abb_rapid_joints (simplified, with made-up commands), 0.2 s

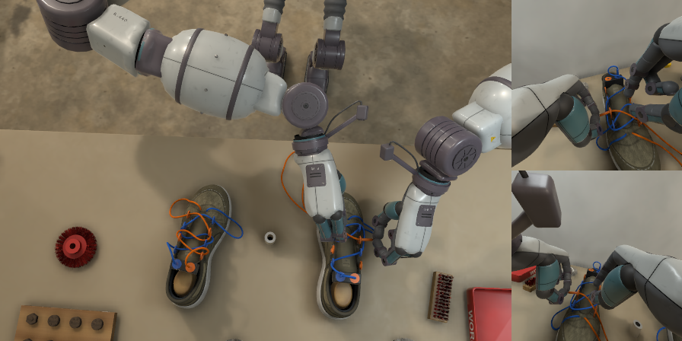R joints 140 28 -100 111 -147 61 -71, 824 134 132, 38 40 -83, 91 -1 41, 3, tips 21 41 153, 24 75 155, 8 54 93. L joints 139 59 -98 112 60 -57 82, 832 218 80, 16 -31 -94, -97 -23 -9, 0, tips 24 -48 133, 28 -64 136, 9 -55 79. Torso joints 241. Base. Camera 980 5 1023, -27 -6 -96, -16 99 -1
T_ROB_R: MoveAbsJ [140.4,27.5,-100.1,110.9,-147.3,60.9,-70.5], v10, fine, tool0;
T_ROB_R: g_MoveTo 3.0;
T_ROB_R: Set_thumb [21.4,41.3,153.2];
T_ROB_R: Set_index [23.7,75.3,155.2];
T_ROB_R: Set_middle [8.1,54.1,93.1];
T_ROB_L: MoveAbsJ [138.9,59.4,-98.3,111.6,59.8,-57.3,82.2], v10, fine, tool0;
T_ROB_L: g_MoveTo 0.0;
T_ROB_L: Set_thumb [24.1,-48.2,133.3];
T_ROB_L: Set_index [28.1,-64.5,135.6];
T_ROB_L: Set_middle [9.1,-55.4,79.2];
Set_torso [241.3];
Set_base [0.0,0.0,0.0];

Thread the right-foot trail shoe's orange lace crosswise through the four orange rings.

T_ROB_R: g_MoveTo 3.2;
T_ROB_R: Set_thumb [21.3,41.7,153.1];
T_ROB_R: Set_index [24.0,75.8,155.5];
T_ROB_R: Set_middle [8.1,54.1,93.3];
T_ROB_L: MoveAbsJ [138.8,59.7,-98.2,111.2,60.1,-56.9,81.5], v10, fine, tool0;
T_ROB_L: Set_thumb [25.3,-52.4,131.3];
T_ROB_L: Set_index [29.0,-59.5,132.6];
T_ROB_L: Set_middle [9.1,-55.4,79.5];
